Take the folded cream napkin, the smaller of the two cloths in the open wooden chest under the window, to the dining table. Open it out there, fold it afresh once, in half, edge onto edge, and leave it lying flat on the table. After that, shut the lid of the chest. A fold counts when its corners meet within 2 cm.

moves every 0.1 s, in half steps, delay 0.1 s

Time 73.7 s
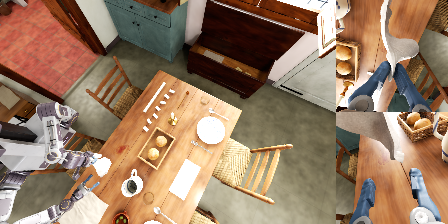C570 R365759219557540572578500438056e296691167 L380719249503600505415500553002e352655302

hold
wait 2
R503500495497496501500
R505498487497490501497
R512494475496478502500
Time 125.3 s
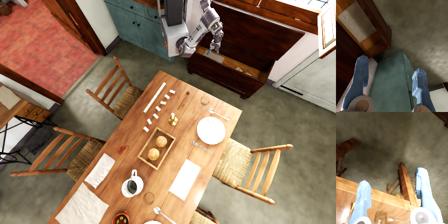C570 R587757473502600492597500523072e554657447 L569757548498600509403500478072e535666574

B507497510
B514493520
B524490533
B534487545
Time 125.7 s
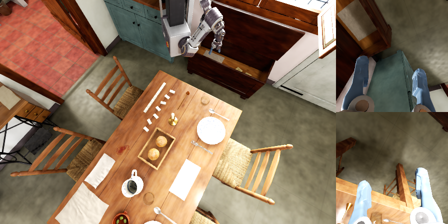C570 R589757475502600492597500526072e560657449 L570757549498600509403500475072e536666576

B542484556
B548482564
B553480571
B557479577
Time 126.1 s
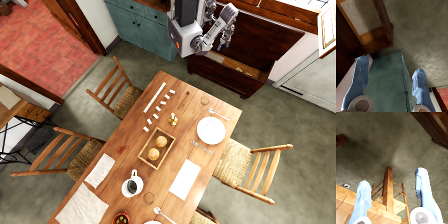C570 R612757489504600492591500542072e583657456 L580757559497600508409500458072e540666578

B560478581
B562478583
B562478583
B561478581
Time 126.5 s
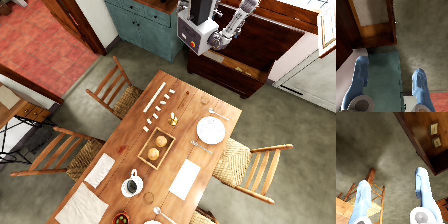C570 R637757513505600493579500562072e615657474 L590757574495600507421500439072e546666583

B557479578
B553480572
B548482565
B542484556
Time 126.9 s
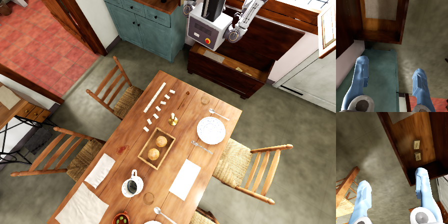C570 R653757538506600494565500576072e642657499 L595757588494600506434500424072e551666590

B534487546
B525490535
B517493524
B508497512
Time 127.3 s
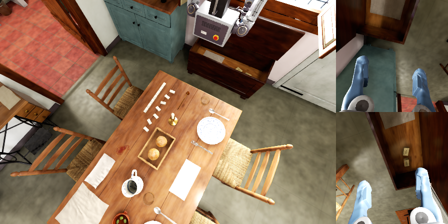C570 R662757558507600495553500585072e656657517 L597757599493600505446500416072e553666594

hold
hold
hold
hold
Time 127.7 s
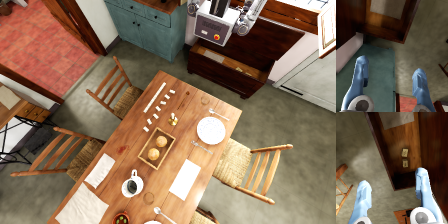C570 R661757559507600495552500585072e658657519 L596757600492600505447500415072e553666595

hold
hold
R510500510504500498500
R524502523509500496497
R547504547518500492500
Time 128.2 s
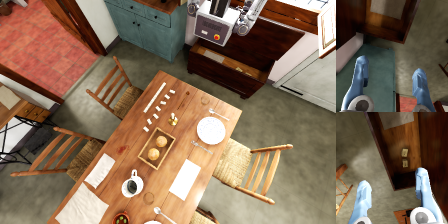C570 R662757560507600496552500585072e658657519 L596757600493600505447500415072e553666595

R569506569528498488495
R587508586534498485500
R600506599540498482500
R605506602543498481500
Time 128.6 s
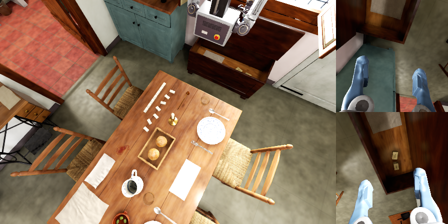C570 R670758569512599507552488585067e660659522 L596757600493600505447500415072e553666595

R608506606543498481495
R605510602543498481500
R598516598540498482500
R585528585531498486500
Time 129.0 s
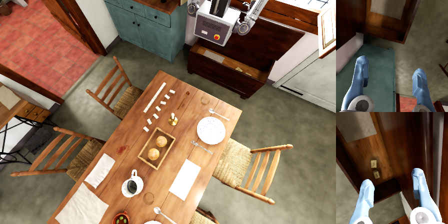C570 R686759585520594529549465580062e666664527 L596757600493600505447500415072e553666595

R567542573523498488500
R550556558
R535566548509500496500
R526570540
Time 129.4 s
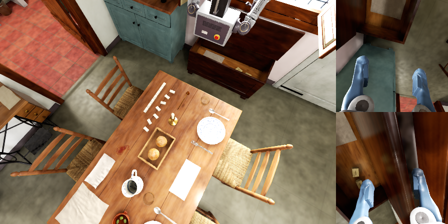C570 R698764597526587541545451575062e671673533 L597757600493600505447500415072e553666595

R521568535
R516556528
R511542520
hold
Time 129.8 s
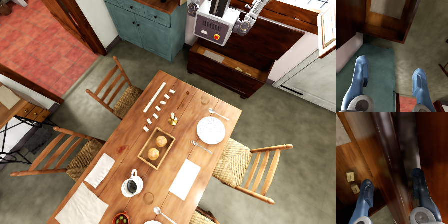C570 R702775603526586543545450574062e673683539 L596757600493600505447500415072e553666595

R503512506
R501504503
hold
hold
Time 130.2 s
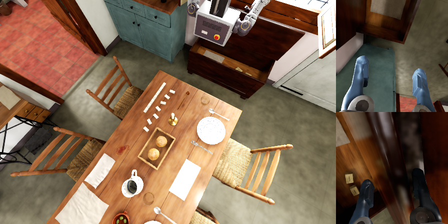C570 R703778604526586543545449574062e674686541 L596757600493600505447500415072e553666595

R495502493500500500497e506498494
R488502484501500498489e506492490
R479504467
R467508449504500498482
R454516428504500498500
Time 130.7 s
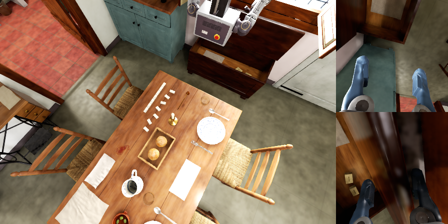C570 R702777603527586544545448573056e674685540 L597757600493600505447500415072e553666595

R446524414506500497490
R440534403506500497500
R435540396507500495496
R432548390507500495500
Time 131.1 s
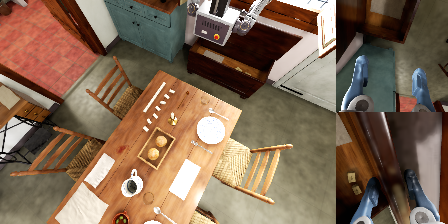C570 R695779592529583547543445571040e675681536 L597757600493600505447500415072e553666595

R430554389507500495500e513522505
R429562386510500494500e519544515
R431570387510500494500e521568528
R432578390510500494500e518596538
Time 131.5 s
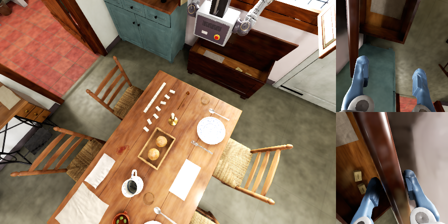C570 R685787576531580551542440568037e676682536 L597757600493600505447500415072e553666595

R433586392510500494500e515622543
R434592398511500493500e505646544
R438600402511500493500
R443604410511500493500
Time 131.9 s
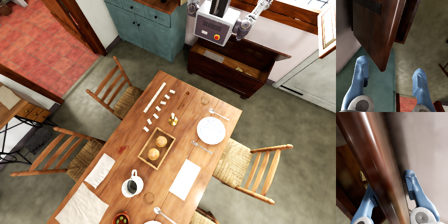C570 R675800559534576556540435565037e679699543 L596757600493600505447500415072e553666595

R448610417511500493504
R451614424511500493500
R457618430511500493507
R461618436510500494500
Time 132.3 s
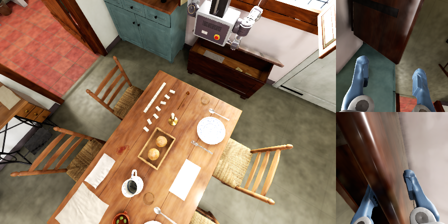C570 R666817546537571560537429560038e675727546 L596757600492600505447500415072e553666595

R466616443507500495503
R470610453507500495500
R474606460507500495500
R481600468506500497500
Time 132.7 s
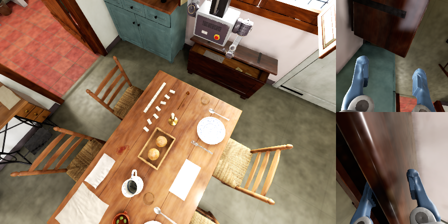C570 R661835537540565565534424556047e667750540 L596757600492600505447500415072e553666595

R484592475505500496503
R489580480504500498500
R492572486504500498500
R494562490504500498500
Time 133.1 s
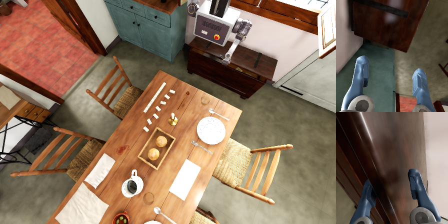C570 R658851532541561567532421552051e659764530 L596757600492600505447500415072e553666595

R495556493
R497548494503500499500
R499538495
R499530497501500498500
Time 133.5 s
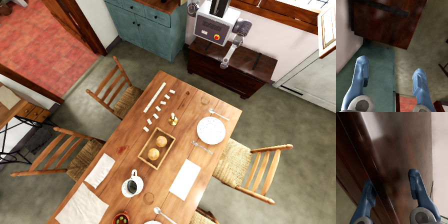C570 R657861530542559569531419550051e653771522 L596757600493600505447500415072e553666595

R499522497
R501516498
R500514500500500500500
R500512500
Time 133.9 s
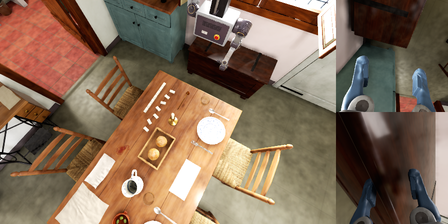C570 R657865529543558569530419550052e650774517 L596757600493600505447500415072e553666595

R500512500
R499512497500500500500
R497510494500500500505
R492506486
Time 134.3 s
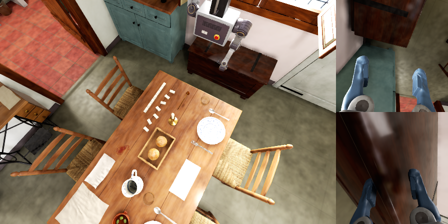C570 R656868529542558569530419550052e648775514 L596757600493600505447500415072e553666595

R486502476500500500513
R479490465
R474476460500500500511
R474458460
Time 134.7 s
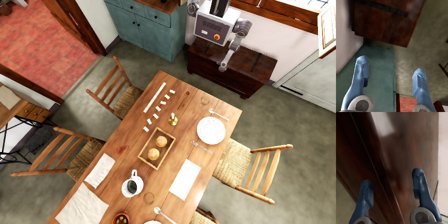C570 R655868526543558570530418549063e647776512 L596757600493600505447500415072e553666595

R477446464500500500504
R481446468
R486456476
R492472486
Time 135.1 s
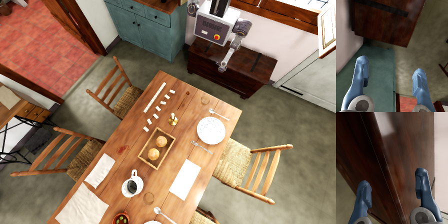C570 R651861520542558569530419550072e649774516 L596757600493600505447500415072e553666595

hold
hold
hold
hold
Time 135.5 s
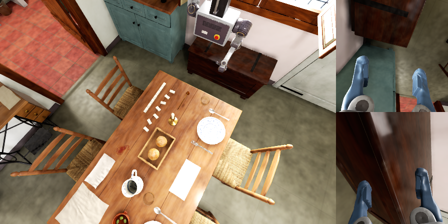C570 R650858518543558570530418549072e651773517 L596757600493600505447500415072e553666595

hold
hold
hold
hold
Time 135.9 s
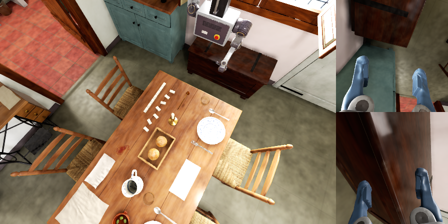C570 R650858518543558570530418549072e651773517 L596757600493600505447500415072e553666595

hold
hold
hold
hold
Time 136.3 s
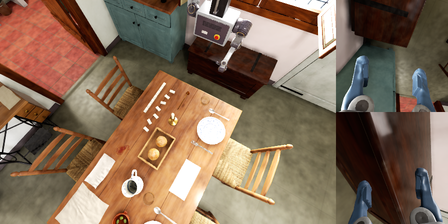C570 R650858518543558570530418549072e651773517 L596757600493600505447500415072e553666595

done
